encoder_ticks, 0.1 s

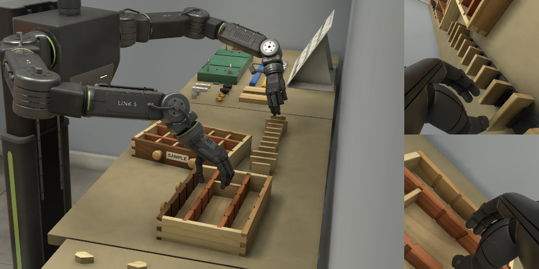R joints 91 44 -99 91 68 -49 38, 623 -165 104, 2 2 -100, 95 32 2, 39, tips 13 14 104, 18 65 106, 3 65 105, -10 65 103, -23 67 91. L joints 86 77 -98 79 129 -54 -95, 530 441 83, 33 8 -94, -26 96 -1, 27, tips 13 -20 104, 20 -59 105, 5 -59 105, -8 -34 56, -18 -32 50. Torso joints 722. Base. Camera 1194 -1267 720, -45 81 -38, 87 50 4
3079,2548,927,3082,2822,1489,2484,39,13,14,104,18,65,106,3,65,105,-10,65,103,-23,67,91,3028,2922,936,2944,3518,1429,962,27,13,-20,104,20,-59,105,5,-59,105,-8,-34,56,-18,-32,50,722,0,0,2048

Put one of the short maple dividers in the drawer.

3079,2548,927,3081,2823,1488,2483,39,12,14,104,18,65,106,3,64,105,-10,66,103,-23,67,91,3014,2921,924,2847,3574,1392,864,27,13,-19,105,19,-60,106,5,-59,105,-8,-34,55,-17,-32,50,722,0,0,2048
